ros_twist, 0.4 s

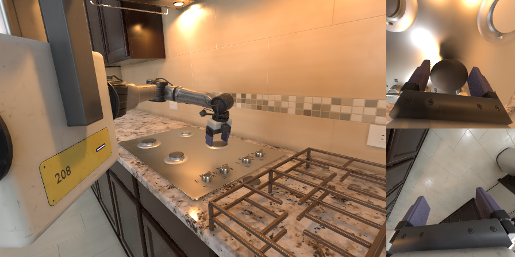R 323 -501 1180, 0 0 -100, 0 -100 0, 94. L 365 509 1001, -14 20 -97, 82 58 -1, 76. Base. Camera 324 -352 1289, -7 96 -26, 100 6 -6

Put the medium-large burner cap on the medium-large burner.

right_twist: {linear: {x: 0.000, y: 0.000, z: 0.000}, angular: {x: 0.00, y: 0.00, z: 0.00}}
right_gripper: {position: 0.094}
left_twist: {linear: {x: 0.008, y: 0.236, z: -0.010}, angular: {x: 0.00, y: 0.00, z: 0.00}}
left_gripper: {position: 0.067}
cmd_vel: {linear: {x: 0.000, y: 0.000}, angular: {z: 0.000}}
